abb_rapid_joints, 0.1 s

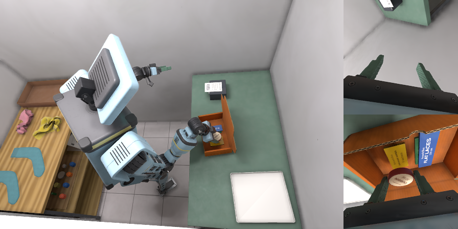R joints 25 -2 3 120 -17 -103 22, 459 -312 88, 40 -26 -88, 54 84 0, 60. L joints 26 23 -13 129 13 -61 51, 530 213 231, 92 -22 -33, 0 84 -54, 79. Torso joints 483. Base. Camera 125 -663 1229, 18 49 -85, 77 -61 -19
T_ROB_R: MoveAbsJ [25.3,-2.2,2.7,119.5,-16.6,-102.9,22.3], vmax, fine, tool0;
T_ROB_R: g_MoveTo 59.7;
T_ROB_L: MoveAbsJ [25.7,23.0,-12.6,128.9,12.8,-61.2,51.2], vmax, fine, tool0;
T_ROB_L: g_MoveTo 79.0;
Set_torso [482.7];
Set_base [0.0,0.0,0.0];

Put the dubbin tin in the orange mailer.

T_ROB_R: MoveAbsJ [22.5,-2.4,3.1,116.7,-16.1,-97.2,23.6], vmax, fine, tool0;
T_ROB_R: g_MoveTo 57.0;
Set_base [0.0,0.1,0.0];
